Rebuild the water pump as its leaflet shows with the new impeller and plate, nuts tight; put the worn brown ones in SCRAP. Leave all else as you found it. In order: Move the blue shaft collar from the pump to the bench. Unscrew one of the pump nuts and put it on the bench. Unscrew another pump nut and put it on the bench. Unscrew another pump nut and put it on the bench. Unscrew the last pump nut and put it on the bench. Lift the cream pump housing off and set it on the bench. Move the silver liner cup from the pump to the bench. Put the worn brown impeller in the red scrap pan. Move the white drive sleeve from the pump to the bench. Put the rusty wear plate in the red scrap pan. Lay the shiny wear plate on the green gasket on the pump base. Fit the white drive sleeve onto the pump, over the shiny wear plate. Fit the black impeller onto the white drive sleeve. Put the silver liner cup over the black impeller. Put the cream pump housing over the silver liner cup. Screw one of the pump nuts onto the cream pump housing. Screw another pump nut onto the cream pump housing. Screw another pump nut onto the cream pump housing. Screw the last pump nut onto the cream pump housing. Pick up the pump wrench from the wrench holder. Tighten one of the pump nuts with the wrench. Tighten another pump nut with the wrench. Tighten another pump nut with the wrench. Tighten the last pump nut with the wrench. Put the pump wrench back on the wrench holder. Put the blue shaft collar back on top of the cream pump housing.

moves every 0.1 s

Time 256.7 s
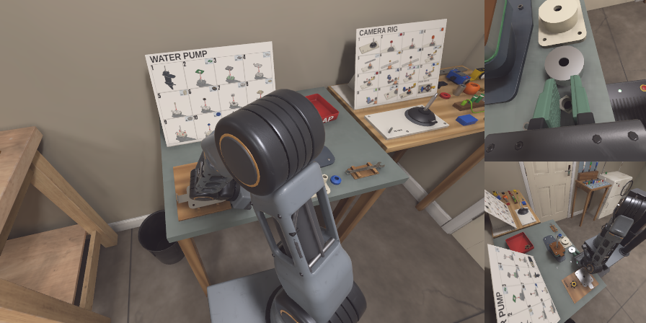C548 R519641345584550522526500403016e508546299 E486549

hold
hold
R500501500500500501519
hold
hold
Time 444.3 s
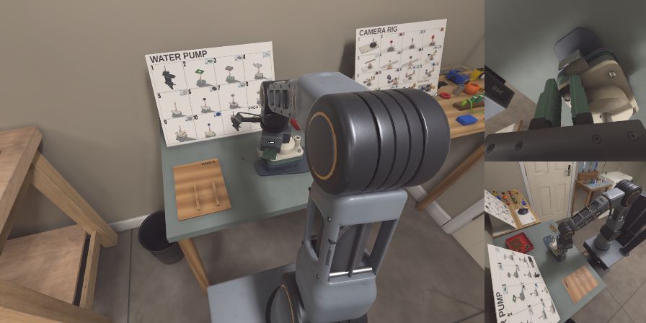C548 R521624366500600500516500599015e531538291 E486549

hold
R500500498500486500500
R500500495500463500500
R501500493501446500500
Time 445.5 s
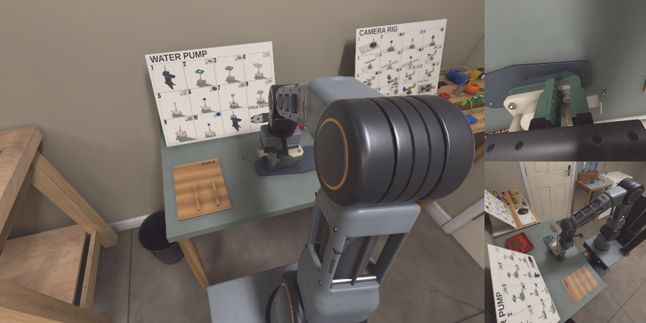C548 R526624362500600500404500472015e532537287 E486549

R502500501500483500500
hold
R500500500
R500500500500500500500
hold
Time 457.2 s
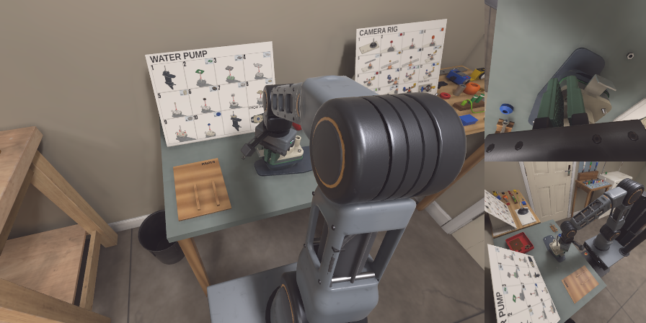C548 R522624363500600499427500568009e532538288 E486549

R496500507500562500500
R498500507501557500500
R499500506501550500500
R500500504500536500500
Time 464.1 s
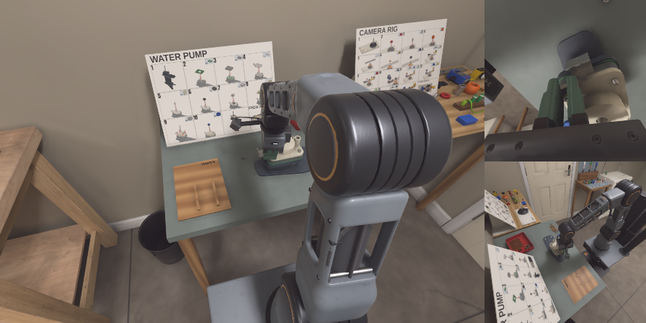C548 R521625366500600500507500600009e531538291 E486549

hold
hold
R500500499501496500500
R500500498501475500500
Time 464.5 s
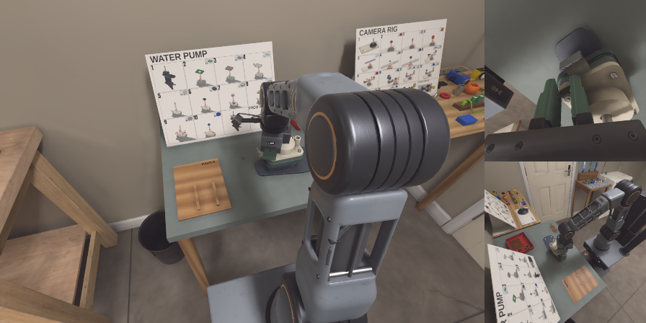C548 R521625366500600500514500599015e531538291 E486549

R501500494500453500500
R502500493500441500500
R503500493500439500500
R505500494500438500500
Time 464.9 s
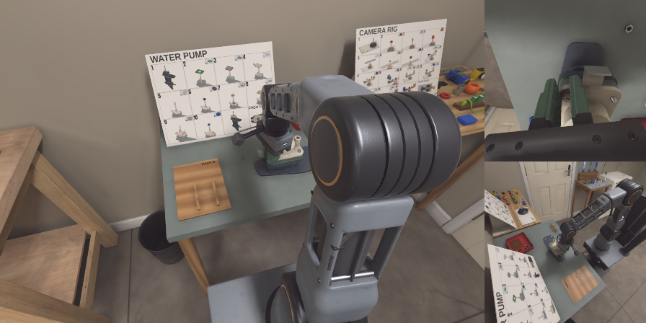C548 R522625364500600500442500581015e531538288 E486549

R506500496500438500500
R507500497500438500500
R507500498500440499500
R507500499500446499500
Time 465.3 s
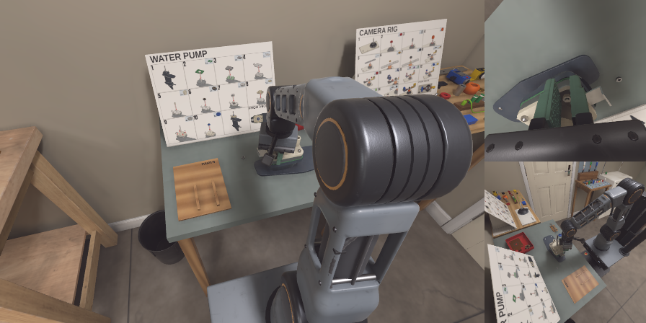C548 R525625362500600500400500506015e532537287 E486549

R506500501500456500485
R503500501500473500500
hold
hold
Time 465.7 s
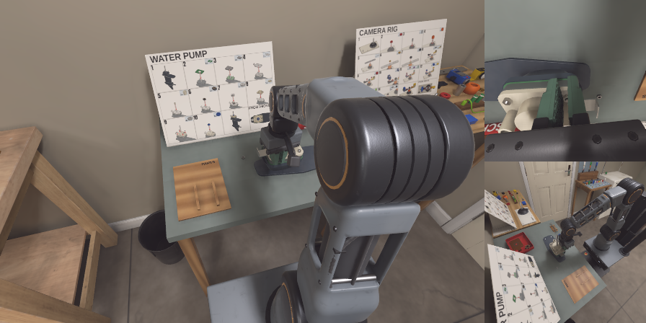C548 R526625362500600500407500464010e532537287 E486549

hold
hold
R499500500500504500500
R497500500500525500500
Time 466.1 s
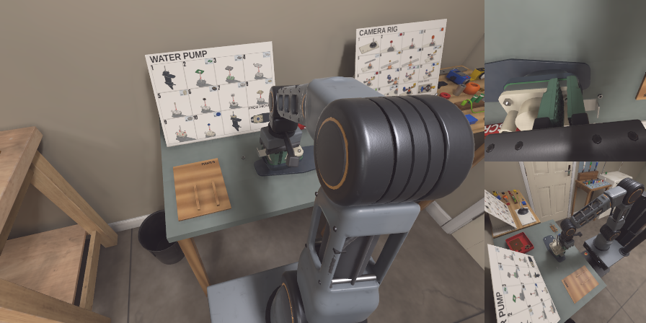C548 R526625362500600500405500470009e532537287 E486549

R494500499500547500500
R493500501500558500500
R493500502500561501500
R493500504500562501500
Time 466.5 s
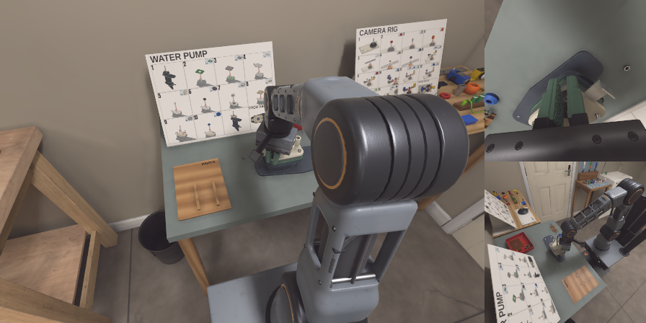C548 R523625363500600500414500551009e532538287 E486549

R494500505500562501500
R496500506500561501500
R497500507500560500500
R499500506500554500500
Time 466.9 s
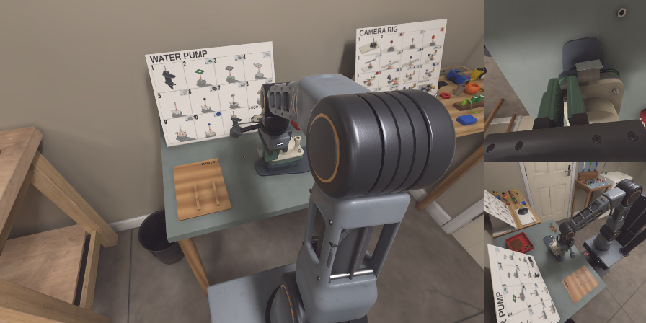C548 R521625365500600500484501599009e531538290 E486549

R500500505500545500500
R500500503500527500500
hold
hold
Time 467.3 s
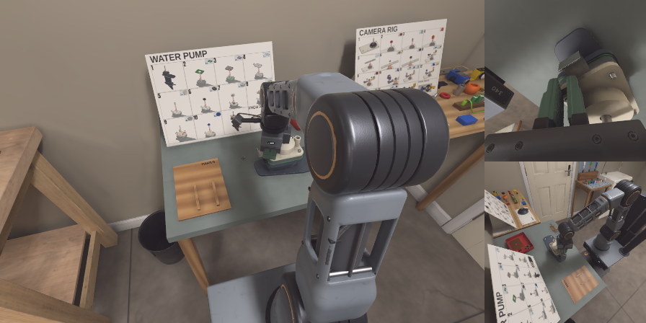C548 R521625366500600500516500599009e531539291 E486549

hold
R500500500500500500510
R500500500500500500506
hold
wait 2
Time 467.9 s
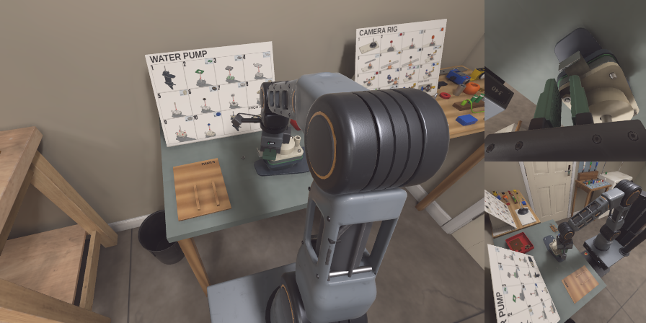C548 R521625366500600500516500599015e531539291 E486549

hold
R500500498500487500500
R501500495500463500500
R501499493500445500500
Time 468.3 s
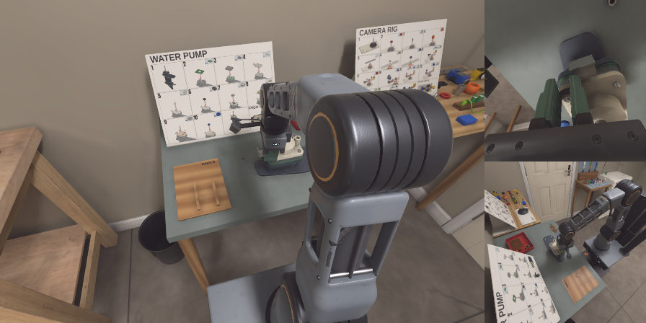C548 R521625365500600500482500598015e531538290 E486549

R503499493501440500500
R504500494500439500500
R505500495500438500500
R506500496500438500500
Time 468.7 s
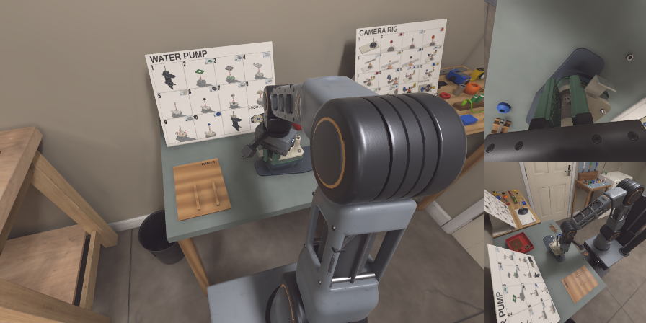C548 R523625363500600500412500548015e532538288 E486549

R507500497500439500500
R507500499500443500500
R507500501500449500500
R505500501500464499485
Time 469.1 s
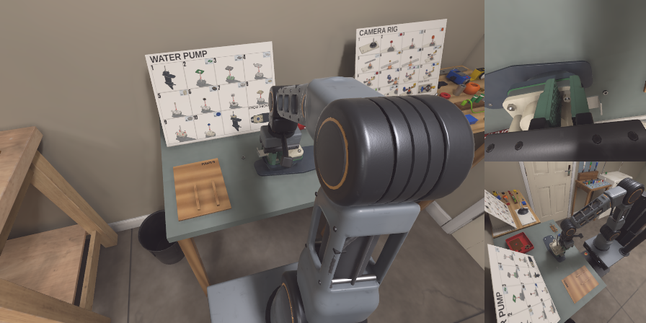C548 R526625362500600500404500472015e532537287 E486549

R502500500500482499500
R500500500
hold
hold
hold
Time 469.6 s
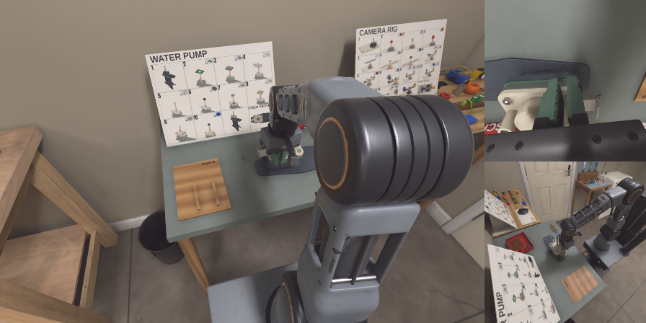C548 R526625362500600500407500464009e532537287 E486549

R498500500500514500500
R495500499500537500500
R493500500500554501500
R492500501500560501500
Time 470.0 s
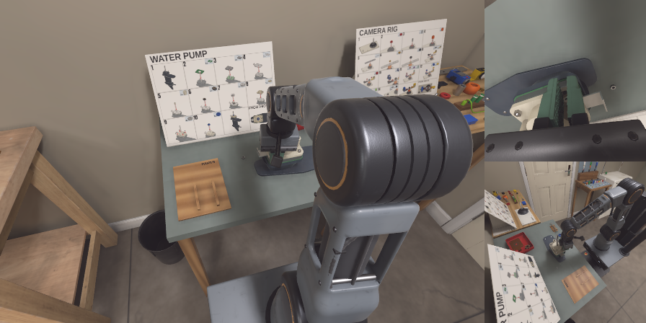C548 R525625362500600500400500509009e532537287 E486549

R493500503500562501500
R494500504500562501500
R495500506500561500500
R496500507500561500500
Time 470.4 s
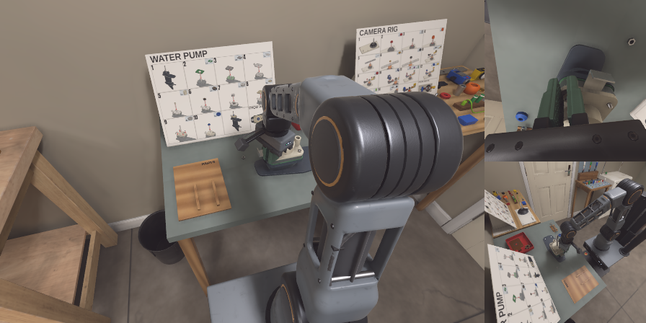C548 R522625364500600500444500583009e531538289 E486549

R498500507500558500500
R499500506501551500500
R500500504501536500510
R500500502500517500506
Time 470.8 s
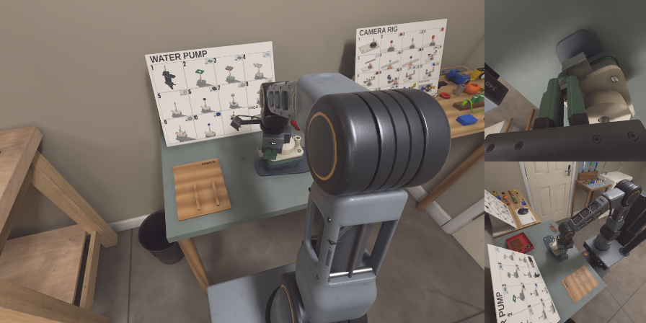C548 R521625366500600500512500599009e531538291 E486549

hold
hold
R501500499501487500500
R501500496501463500500
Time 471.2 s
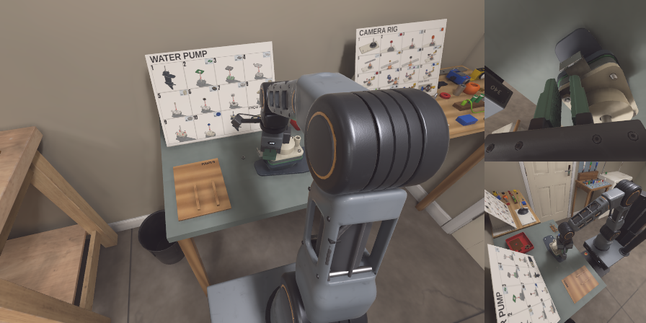C548 R521625366500600500510500600015e531538291 E486549

R501500493500445500500
R502500493500439500500
R504500493500439500500
R506500494500439500500
